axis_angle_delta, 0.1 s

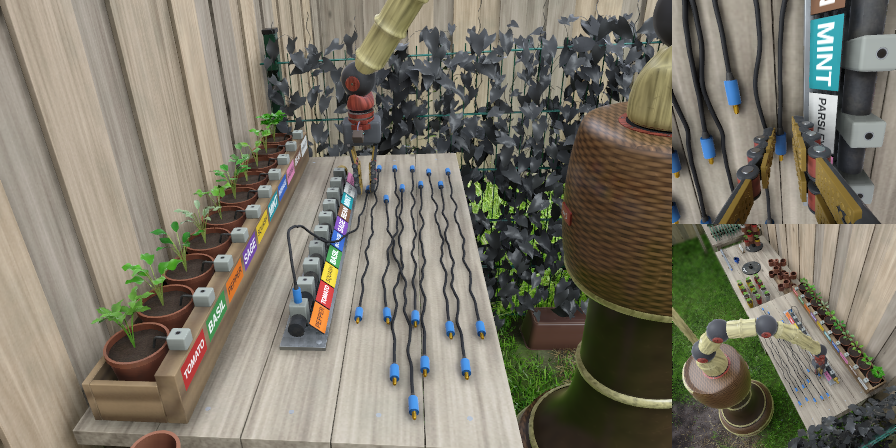R 631 -272 29, -1 -7 -100, 100 0 -1, 19. Base. Camera 524 1026 579, 13 -88 -45, -99 -11 -7

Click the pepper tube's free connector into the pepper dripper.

position: 0.1 0.0 -0.9; rotation: 0.17 -0.99 -0.01 0.2; gripper: 1.9
base: 0.0 0.0 0.0
